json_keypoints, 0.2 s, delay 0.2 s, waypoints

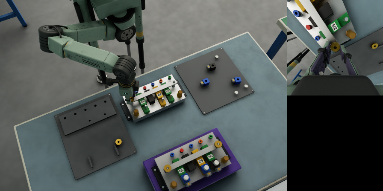R 579 -113 97, 0 0 -100, 84 -54 0, 27. Base. Camera 1079 -246 1149, -41 17 -90, 41 91 -2
{"arm": {"points": [578.5, -112.7, 217.2, 559.3, -100.3, 97.1, 598.8, -125.5, 97.3]}, "base": [0.0, 0.0, 0.000]}

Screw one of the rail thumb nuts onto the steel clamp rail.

{"arm": {"points": [579.0, -112.0, 217.5, 571.5, -106.5, 97.4, 588.1, -117.6, 97.5]}}
